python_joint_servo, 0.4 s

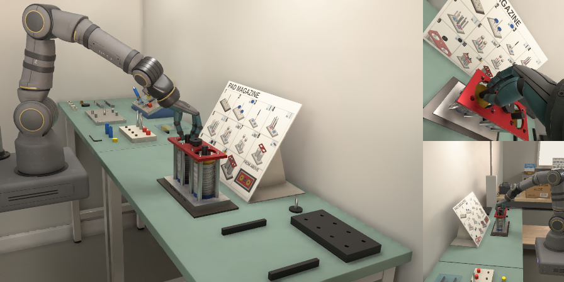R joints 21 3 -20 116 39 33 -60, 430 -220 1006, 4 -1 -100, 99 -14 4, 12, tips 12 26 104, 20 51 105, 5 52 106. Torso joints 525. Base. Camera -56 -1267 1340, 45 84 -29, 88 -47 3
arm.servo_j([0.363, 0.047, -0.346, 2.018, 0.685, 0.584, -1.046])
arm.gripper.move(0.012)
arm.move_thumb(0.012, 0.026, 0.104)
arm.move_index(0.020, 0.051, 0.105)
arm.move_middle(0.005, 0.052, 0.106)
torso.move(0.525)
base.move(0.000, 0.000, 0.000)

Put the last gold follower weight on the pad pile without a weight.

arm.servo_j([0.354, -0.110, -0.331, 1.933, 0.421, 0.777, -0.773])
arm.gripper.move(0.038)
arm.move_thumb(0.012, 0.013, 0.104)
arm.move_index(0.020, 0.066, 0.106)
arm.move_middle(0.005, 0.066, 0.106)
